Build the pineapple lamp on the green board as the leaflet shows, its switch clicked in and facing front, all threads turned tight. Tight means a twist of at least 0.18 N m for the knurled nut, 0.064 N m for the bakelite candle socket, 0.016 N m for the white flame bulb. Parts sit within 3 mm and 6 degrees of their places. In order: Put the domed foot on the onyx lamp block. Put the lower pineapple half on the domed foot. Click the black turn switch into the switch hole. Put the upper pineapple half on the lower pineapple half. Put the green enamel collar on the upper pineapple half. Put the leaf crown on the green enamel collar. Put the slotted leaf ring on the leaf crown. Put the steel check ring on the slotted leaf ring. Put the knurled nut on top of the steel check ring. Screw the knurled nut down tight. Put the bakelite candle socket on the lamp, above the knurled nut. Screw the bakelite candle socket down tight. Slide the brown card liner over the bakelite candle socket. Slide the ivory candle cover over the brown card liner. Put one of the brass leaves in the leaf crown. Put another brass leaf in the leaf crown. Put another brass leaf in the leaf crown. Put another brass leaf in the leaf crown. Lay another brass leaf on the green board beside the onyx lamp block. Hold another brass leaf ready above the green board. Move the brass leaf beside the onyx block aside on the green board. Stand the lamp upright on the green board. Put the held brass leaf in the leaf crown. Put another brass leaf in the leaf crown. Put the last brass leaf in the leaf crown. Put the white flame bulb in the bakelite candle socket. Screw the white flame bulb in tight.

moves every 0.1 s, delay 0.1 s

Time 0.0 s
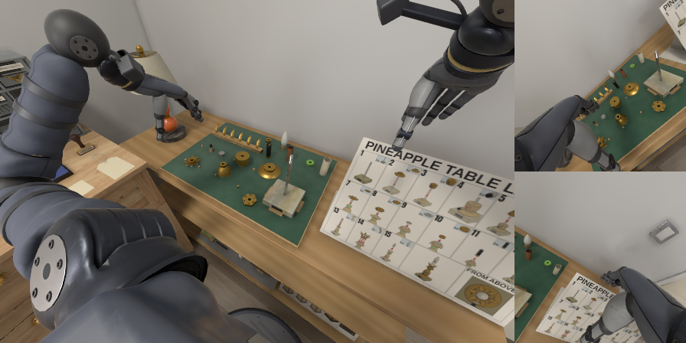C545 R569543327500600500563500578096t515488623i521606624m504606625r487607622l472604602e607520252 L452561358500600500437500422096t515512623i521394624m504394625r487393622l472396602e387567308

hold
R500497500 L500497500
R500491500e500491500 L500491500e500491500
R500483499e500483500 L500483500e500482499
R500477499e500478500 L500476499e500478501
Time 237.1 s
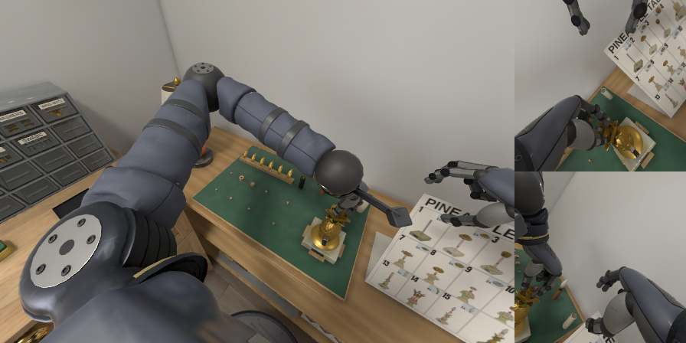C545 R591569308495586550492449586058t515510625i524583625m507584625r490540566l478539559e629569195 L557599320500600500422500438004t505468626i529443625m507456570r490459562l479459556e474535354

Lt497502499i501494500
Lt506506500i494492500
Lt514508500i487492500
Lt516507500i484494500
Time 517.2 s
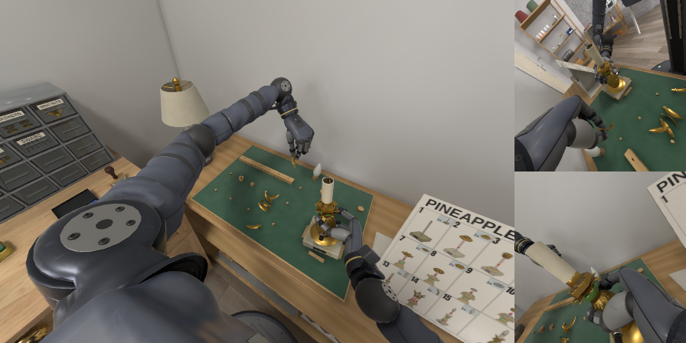C546 R551618327442534574577492563032t521525624i523568625m506576625r490544556l478542551e603613207 L535602379506600498440505580000t514461625i516445626m507457571r490460564l479460558e461570354

R502501491507500511500t498534487i499487496e480516477
R501502492507499510500e473519477
R500503493506499509500e469520479
R500503494506499509500e468518482
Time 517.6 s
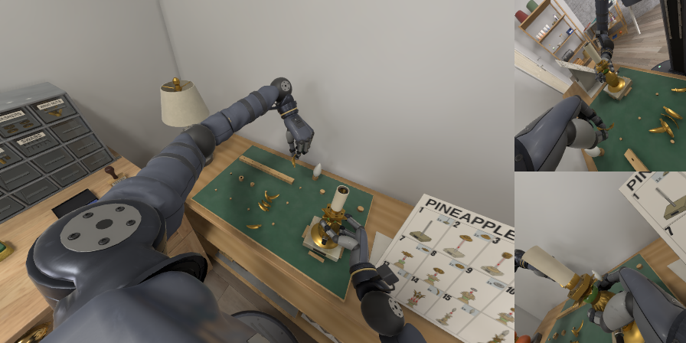C546 R554618323438515577578498563031t519524624i523566625m508575625r490544556l478542551e595619197 L535602379506600498440505580000t514461625i516445626m507457571r490460564l479460558e461570354

R501506494505500508500e471515485
R502508494503500507500t498534486i498490497e474512487
R503510494501500506500
R504511495501500505500
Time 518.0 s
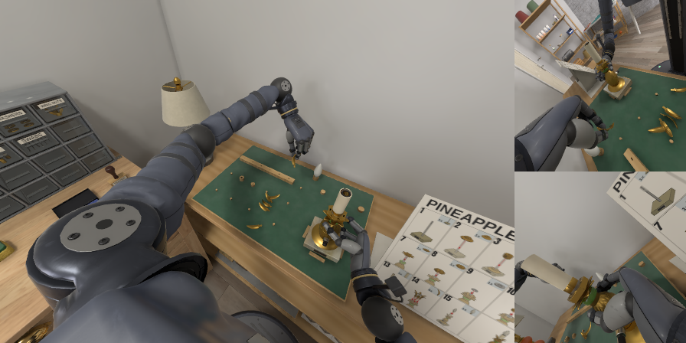C546 R556617321436503577577499564029t519525624i523565624m508574625r490544556l478542551e585624192 L535602379506600498440505580000t514461625i516445626m507457571r490460564l479460558e462570354

Rt500533487i499488496m498481493
hold
R503511495498501503500 L502499499
hold
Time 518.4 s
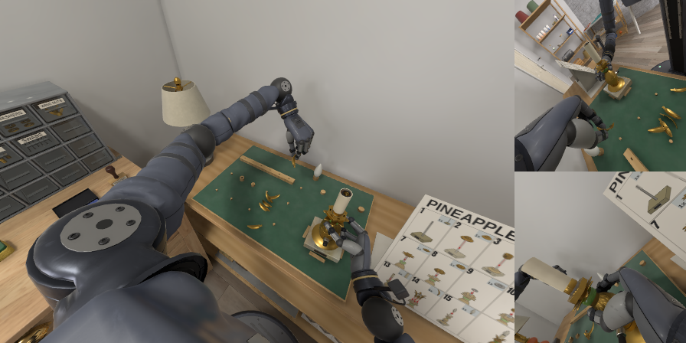C546 R556617321436499577577500564028t520525624i524564624m508574626r489544556l478542551e583626191 L535602379506600498440505580000t514461625i516445626m507457571r490460564l479460558e462570354

L501499499
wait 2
R503511496t499517495i499494498m499490497
R503509496t500499500i500500501m500499500r500500501
R503507496499500501500t500498500i500501500m500501500r500500501
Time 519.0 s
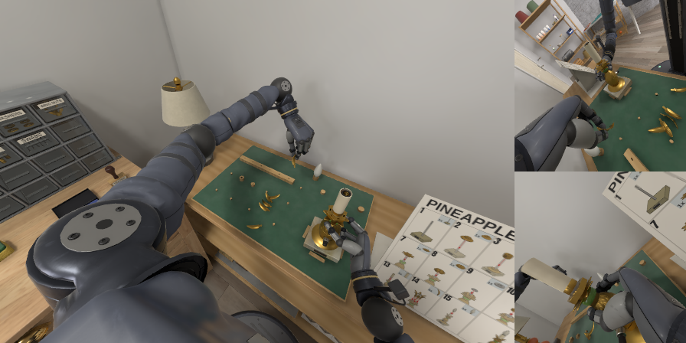C546 R556617321436499577577500564028t521526624i524564624m508574626r489544556l478542551e583626191 L535602379506600498440505580000t514461625i516445626m507457571r490460564l479460558e462570354

R502504496t499497500i500502499m500502499r500500499
R501502497t499497500i499502499m500502499r500500499
R500500499500501500500t497491500i499507500m499505499r500499501l500499501
R500499500500500499500t496484500i500518500m498514499r500499503l501497503
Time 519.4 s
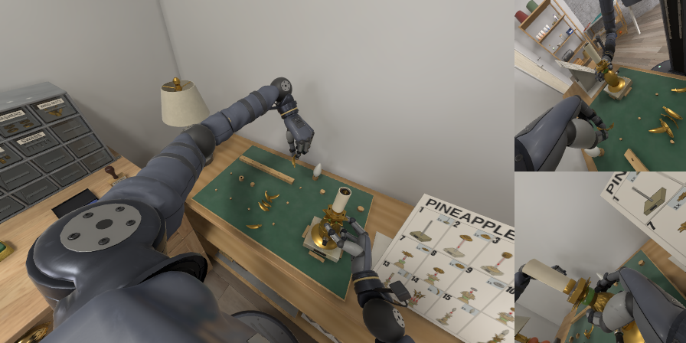C545 R556617321435499576576501565036t521522624i524569625m508579626r490544556l478541551e582625190 L535602379506600498440505580000t514461625i516445626m507457571r490460564l479460558e461570354

R500498500500500499500t496481500i500524500m498518499r500497506l501498505
Rt497487500i500516500m499510500r500499503
Rt498494500i500506500m500501500r501497504
Rm500496500r500498503l500500502
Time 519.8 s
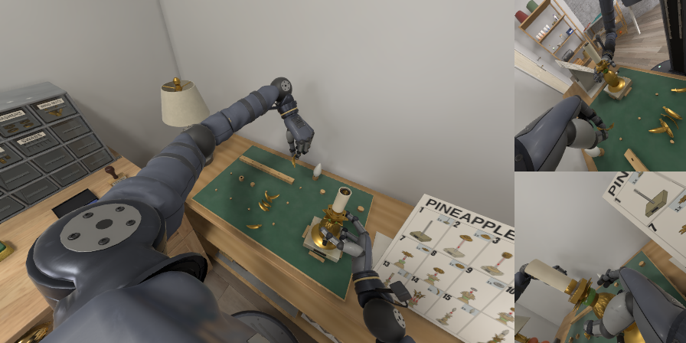C545 R556616320436499577577500564075t517504624i524592625m506595625r490541561l478539555e583625190 L535602379506600498440505580000t514461625i516445626m507457571r490460564l479460558e461570354

Rt499500500i500499500r500499503
Rr500500502l500500502
Rl501500502
Rr500500501
hold
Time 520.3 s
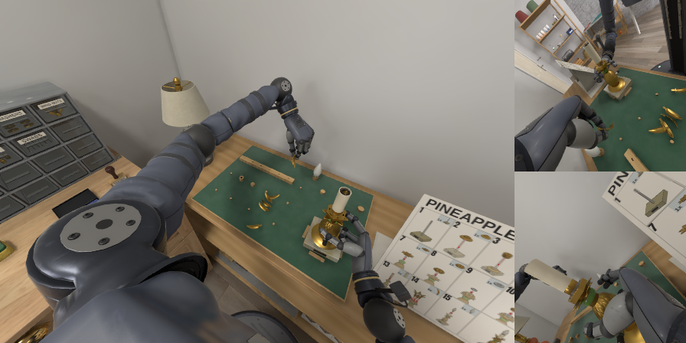C545 R556616320436499577577500564074t515502624i524591625m507591625r490540566l479539559e583625190 L535602379506600498440505580000t514461625i516445626m507457571r490460564l479460558e461570354

Rl500500501
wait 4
R499501501
hold
R500500500
hold
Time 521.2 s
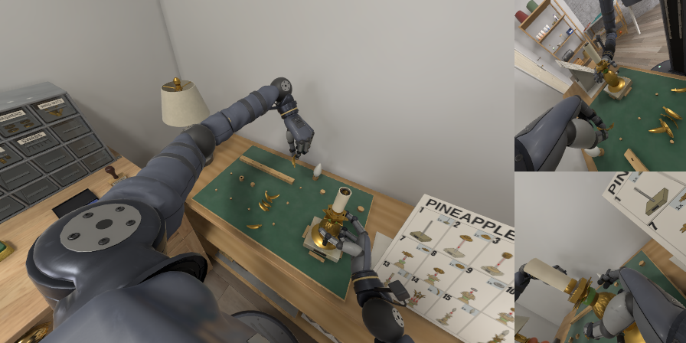C545 R556617321436499577577500564074t515502624i524591625m507591625r490540566l479539560e582626191 L535602379506600498440505580000t514461625i516445626m507457571r490460564l479460558e461570354

hold
R501500496500502500500t500504500i500495500m500496500
R503500492500504500500t500505500i500494500m500495500
R504500488500506500500t500505500i500494500m500495500
R505500487500507500500t500505500i500495500m500495500
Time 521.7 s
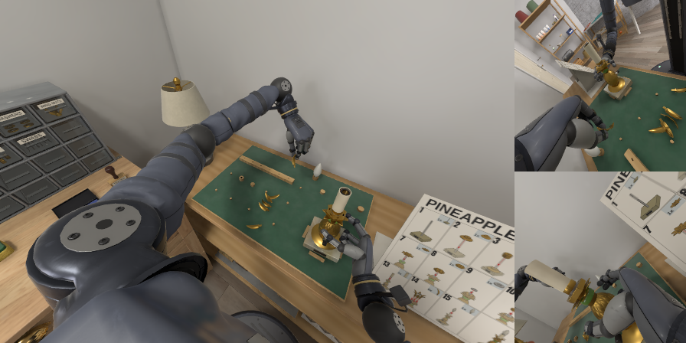C545 R557616319439499579579500561066t516506624i524586625m506587625r490540566l479539560e580626188 L535602379506600498440505580000t514461625i516445626m507457571r490460564l479460558e461570354

R505500486500507500500t499505500m500495500
R505501486500507500500t499501500i500499500m500499500
R505500486500508500500t500509499i499495500m500496499r500501499l500500499
R505500486501508500500t500502500i500499500m500499500r500500501l501500500
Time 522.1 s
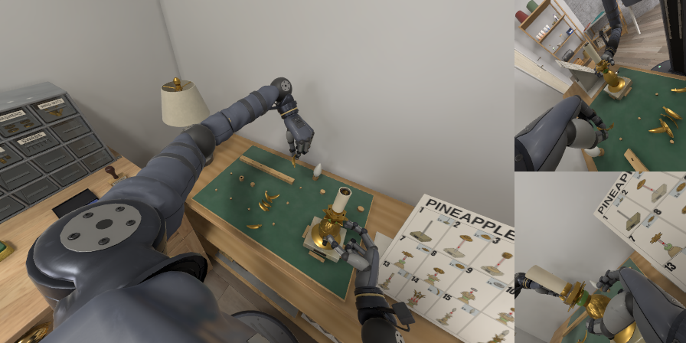C545 R560617313448500585585500552058t515510624i524583625m506583625r490540566l479539560e571628181 L535602379506600498440505580000t514461625i516445626m507457571r490460564l479460558e461570354

R504499485501508500500t500507500i500496500m500495500r500500499l500500499
R503498484500508500500t500497500i500502500m500501500r500500501l500500501
R502495483500509500500m500501500
R500492482500510500500
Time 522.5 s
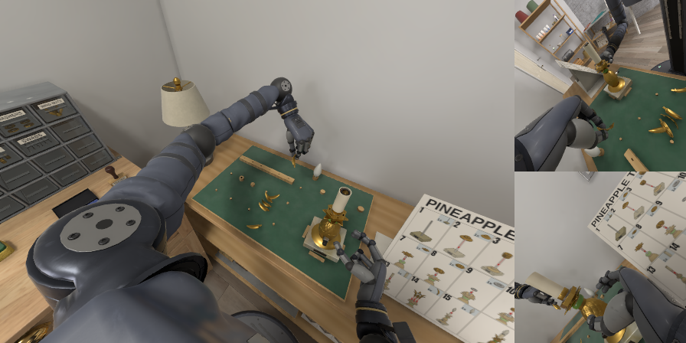C545 R562616306458500591591499542051t515514624i524580625m506581625r490540566l478539559e559628175 L535602379506600498440505580000t514461625i516445626m507457571r490460564l479460558e461570354

R498491482500510501500t500499500
R498492483501509500500e463494489
R499494488501506500500e472494492
R500496493500504500500
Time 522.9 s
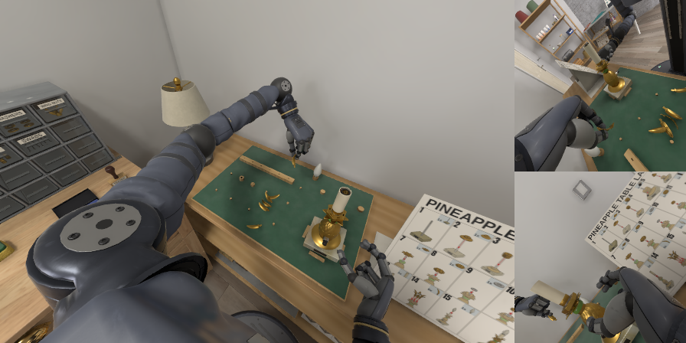C545 R562613299471499596596499529055t515512624i524582625m506582625r490540566l478539560e543626169 L535602379506600498440505580000t514461625i516445626m507457571r490460564l479460558e462570354

R500498497
hold
hold
hold
R502497504500500502500t500505500i500495500m500495500
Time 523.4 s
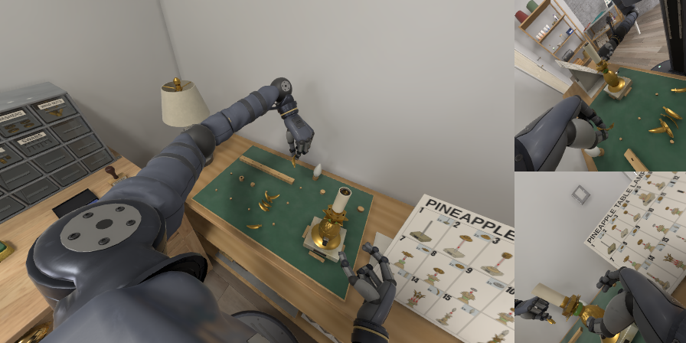C545 R562612298474500597597499526055t515512624i524582625m506582625r490540566l478539560e538625167 L535602379506600498440505580000t514461625i516445626m507457571r490460564l479460558e461570354

R505494508499500503500
R507492511498500504500t500505500i500495500m500495500
R509491514498501505500t500504500i500495500m500495500
R510489518498501506500t500504500m500495500
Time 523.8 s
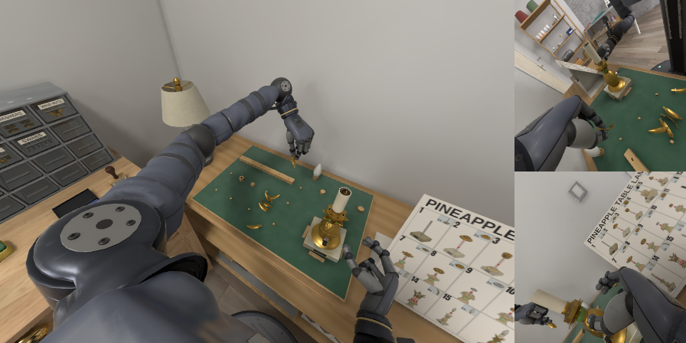C545 R564609301474500597596505526044t515517624i523577625m506576625r490540566l478539560e545627171 L535602379506600499440505580000t514461625i516445626m507457571r490460564l479460558e461570354

R511486521497500507500i500496500m500496500e533509529
R511486523496501506500t500504500i500496500m500496500e532508534
R510486524495502505500i500496500m500496500
R509486525494502504500t500504500i500496500m500496500
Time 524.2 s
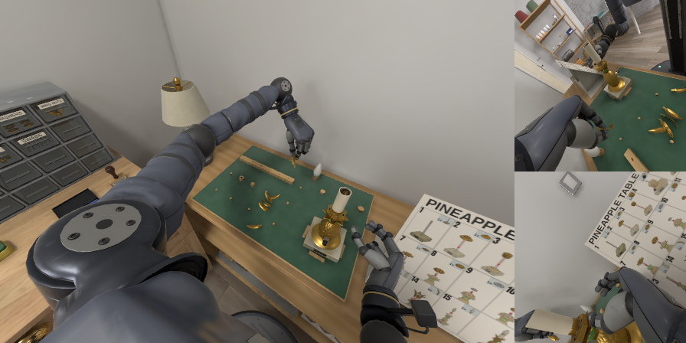C545 R569604311476502597596515524034t515521624i523571625m506571625r490540566l478539560e557631183 L535602379506600499440505580000t514461625i516445626m507457571r490460564l479460558e461570354

R507487525494502503500t500504500i500496500m500496500e515502542
R507487526494502503500t500504500i500496500m500496500e522498543
R507487527493503503500t500504500i500496500m500496500e531493545
R508488527491503502500t500504500i500496500m500496500e536488547
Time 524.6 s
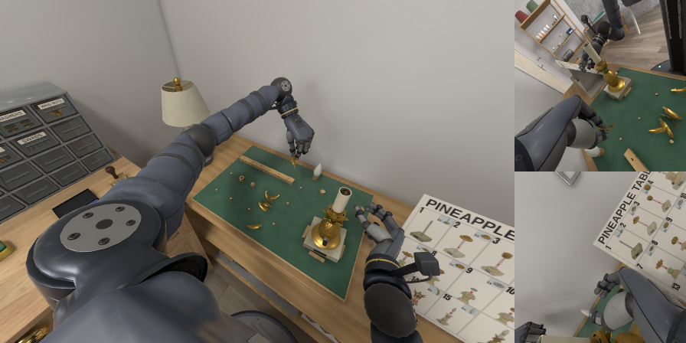C545 R573598322479509597596522519025t515526624i523566625m506565625r490540566l478539560e565632201 L535602379506600499440505580000t514461625i516445626m507457571r490460564l479460558e461570354

R508490527490502501500t500504500i500496500m500496500e536484546
R508491526489502500500t500504500i500496500m500495500e532481544
R508493524489502500500t500504500i500496500m500495500e527478541
R508495522487501500500t500504500i500496500m500495500e525476537
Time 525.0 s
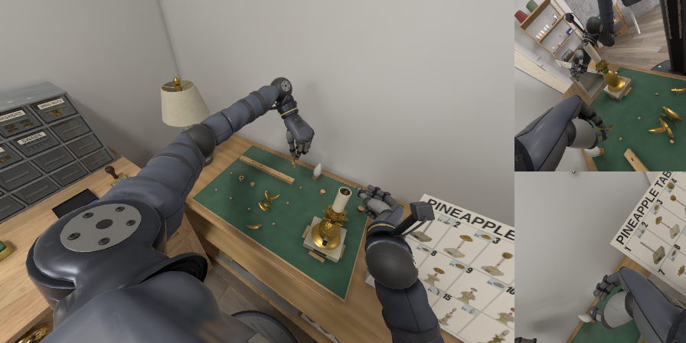C545 R576595334482523596596525512015t515530624i523561625m506560625r490540566l478539560e580625221 L535602379506600499440505580000t514461625i516445626m507457571r490460564l479460558e461570354

R509498519486500499500t499504500i500495500m500495500e523474533
R509500516485499498500t499504500i500495500m500495500e517477529
R508502514485499497500t500504500i500495500m500495500e509481526
R507502513485499498500t500504500i500495500m500496500e504483525
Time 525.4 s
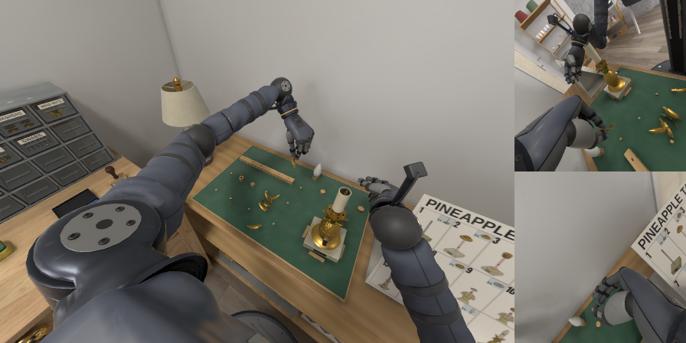C545 R580595341483543589597525506004t515535624i524555625m506554625r490540566l478539560e589615235 L535602379506600499440505580000t514461625i516445626m507457571r490460564l479460558e461570354

R507503512485499498500t500505500i500496500e503483523
R507504511485499498500t500505500i500497500e502483522
R507505510485499498500t500505500e503482521
R506506508485499499500t500503499i500497499m500498499r500500499l501500499e507479519
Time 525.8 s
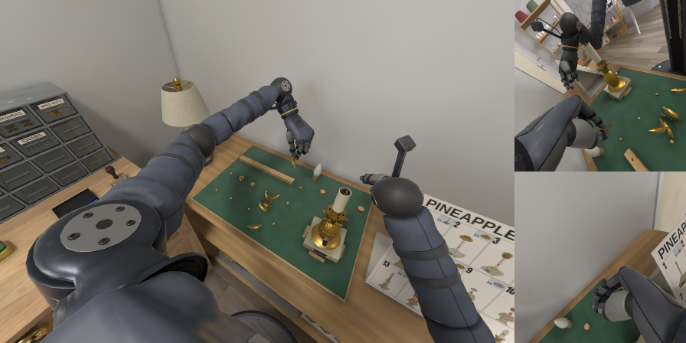C545 R583598346483562576597523502000t515540625i524551626m506551625r490540566l478539560e591608246 L535602379506600499440505580000t514461625i516445626m507457571r490460564l479460558e461570354

R505507506485498500500t501508497i499495498m499495498r500500498l501500498e511476516
R504508504485498500500m499496498r500500497l501500497e512475514
R503509502485498501500t500504499i499499499m500498499r500500497e510475513
R502510499485498502500r500500497l500500497e509478511
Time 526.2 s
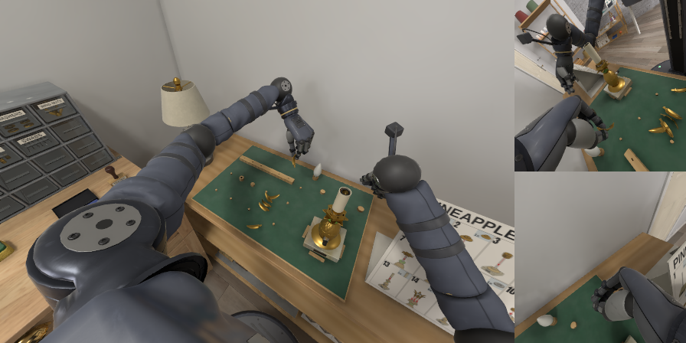C545 R585602348482578560597523499000t515542624i524550625m506550625r490540564l479539558e595598253 L535602379506600499440505580000t514461625i516445626m507457571r490460564l479460558e461570354

R500511497485497502500e508480509
R499513495485496503500r500501498l500501498e507481507
R499513494485496504500e506482506
R499513493485496504500e505483506
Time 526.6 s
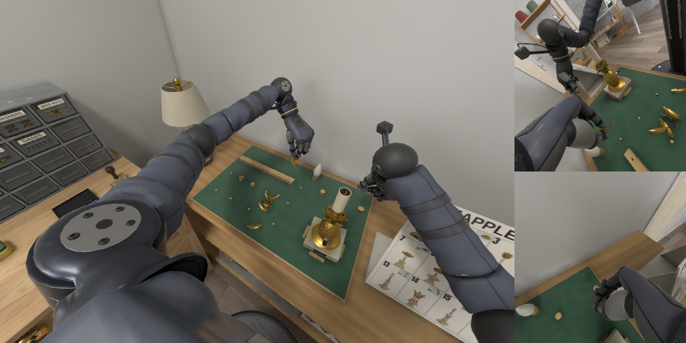C545 R584608346476588540596527498000t515541624i524550625m507550625r490541561l479540555e598589257 L535602379506600498440505580000t514461625i516445626m507457571r490460564l479460558e461570354

R498514493486496504500e504484507
R498514493486496504500e503484507
R498514493485496503500e501484507
R498514493486495503500e499485509
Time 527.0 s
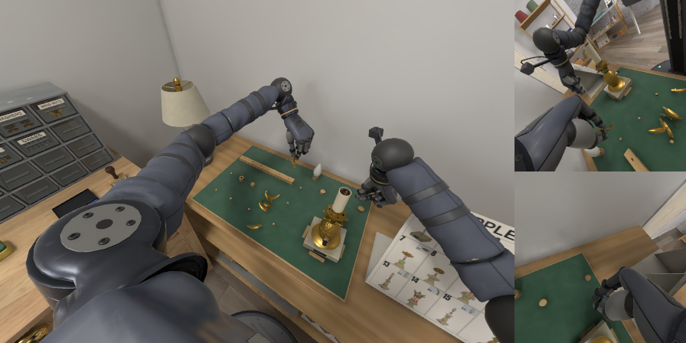C545 R583614342469593518595532498000t515541624i524551625m507550625r490541561l479540555e600582259 L535602379506600498440505580000t514461625i516445626m507457571r490460564l479460558e461570354

R497514493486495504500e498486508
R497514493486495504500e497486509
R498514493486495504500e495487510
R498515493486495504500e493488510
